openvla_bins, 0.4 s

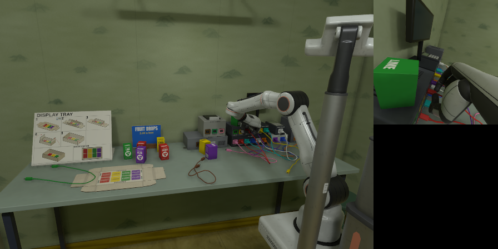R 420 60 1525, 8 75 65, 97 -22 13, 0, tips 25 52 154, 26 80 157, 9 64 89, -14 62 79, -31 60 72. Base. Camera 1391, 1 -96 -27

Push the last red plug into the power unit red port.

127 127 130 128 130 129 0 127 127 129 128 127 127 128 128 128 128 128 128 128 128 128 128 128 128
